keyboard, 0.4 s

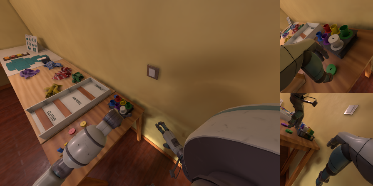R 151 669 261, -21 82 54, -30 -58 76, 119, tips 21 -14 152, 30 130 154, 6 130 154. L -182 682 380, 0 100 0, 48 0 -88, 57, tips 21 -19 154, 34 -97 155, 9 -97 155. Camera 742, 0 70 71, 100 0 0

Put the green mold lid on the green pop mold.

L> d1 f34 s1 x12 thumb 1 -10 -1 index 0 6 -1 middle -1 5 -1
